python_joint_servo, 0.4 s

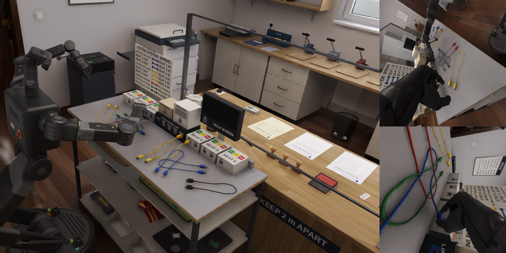R joints 80 24 -79 71 78 -33 -61, 688 -28 906, 71 2 -70, 1 100 3, 4, tips 15 32 125, 16 59 126, 7 45 63, -10 43 57, -22 42 51. L joints 117 69 -97 77 129 -82 -86, 503 399 1073, 34 0 -94, 0 100 0, 20, tips 15 -22 124, 15 -71 126, 6 -43 74, -10 -40 66, -21 -39 60. Torso joints 251. Base. Camera -457 -1571 1941, 62 61 -49, 73 -67 9
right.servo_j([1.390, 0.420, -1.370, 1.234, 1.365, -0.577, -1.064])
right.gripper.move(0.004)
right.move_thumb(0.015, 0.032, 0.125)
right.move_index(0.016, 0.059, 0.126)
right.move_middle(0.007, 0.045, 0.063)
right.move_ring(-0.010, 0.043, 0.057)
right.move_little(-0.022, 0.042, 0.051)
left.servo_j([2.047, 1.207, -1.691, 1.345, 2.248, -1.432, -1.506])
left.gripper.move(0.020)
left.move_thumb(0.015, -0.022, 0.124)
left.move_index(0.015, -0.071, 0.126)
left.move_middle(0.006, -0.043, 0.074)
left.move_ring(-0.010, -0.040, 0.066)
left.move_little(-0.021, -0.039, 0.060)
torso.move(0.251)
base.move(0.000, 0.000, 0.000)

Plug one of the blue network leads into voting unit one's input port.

right.servo_j([1.377, 0.392, -1.339, 1.154, 1.448, -0.565, -1.195])
right.gripper.move(0.000)
right.move_thumb(0.016, 0.041, 0.122)
right.move_index(0.017, 0.050, 0.123)
right.move_middle(0.006, 0.045, 0.064)
right.move_ring(-0.011, 0.043, 0.056)
right.move_little(-0.021, 0.042, 0.052)
left.move_thumb(0.016, -0.022, 0.124)
left.move_index(0.015, -0.072, 0.126)
left.move_middle(0.006, -0.044, 0.074)
left.move_ring(-0.010, -0.040, 0.065)
